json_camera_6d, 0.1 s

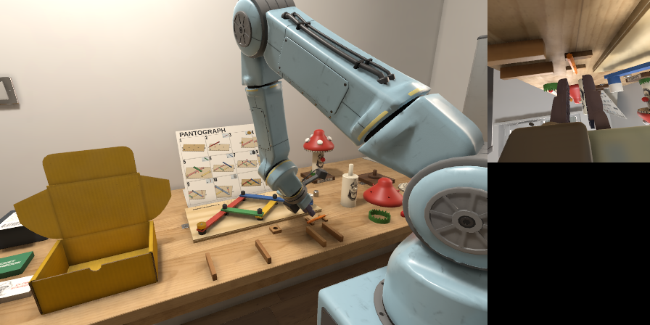R 197 146 706, 57 64 51, -50 -23 84, 17. Base. Camera 403, -5 -96 -29
{"arm": {"position": [0.197, 0.146, 0.706], "rotation": [-0.653, 0.733, -0.191, -0.499, -0.227, 0.836], "gripper": 0.017}, "base": [0.000, 0.000, 0.000]}

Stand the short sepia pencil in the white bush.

{"arm": {"position": [0.197, 0.152, 0.708], "rotation": [-0.653, 0.733, -0.191, -0.499, -0.227, 0.836], "gripper": 0.017}, "base": [0.000, 0.000, 0.000]}
